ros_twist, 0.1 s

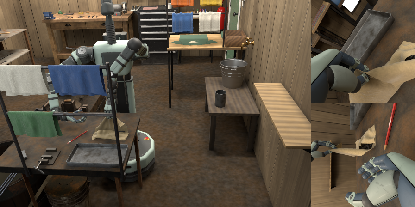R 395 -198 812, -21 87 45, 65 47 -60, 39, tips 13 14 104, 18 65 105, 3 66 105, -11 66 102. L 510 12 851, -4 2 -100, -98 19 5, 0, tips 12 -45 100, 18 -47 106, 3 -45 105, -10 -40 103. Base. Camera 1969 364 1724, -88 -3 -47, -1 100 -4

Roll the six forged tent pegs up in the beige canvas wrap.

right_twist: {linear: {x: 0.000, y: 0.000, z: 0.000}, angular: {x: 0.00, y: 0.00, z: 0.00}}
right_gripper: {position: 0.040}
right_thumb: {thumb_x: 0.000, thumb_y: 0.000, thumb_z: 0.000}
right_index: {index_x: 0.000, index_y: 0.000, index_z: 0.000}
right_middle: {middle_x: 0.000, middle_y: 0.000, middle_z: 0.000}
right_ring: {ring_x: 0.000, ring_y: 0.000, ring_z: 0.000}
left_twist: {linear: {x: 0.001, y: -0.005, z: 0.023}, angular: {x: 0.00, y: 0.00, z: 0.00}}
left_gripper: {position: 0.000}
left_thumb: {thumb_x: 0.000, thumb_y: 0.000, thumb_z: 0.000}
left_index: {index_x: 0.000, index_y: 0.000, index_z: 0.000}
left_middle: {middle_x: 0.000, middle_y: 0.000, middle_z: 0.000}
left_ring: {ring_x: 0.000, ring_y: 0.000, ring_z: 0.000}
cmd_vel: {linear: {x: 0.000, y: 0.000}, angular: {z: 0.00}}
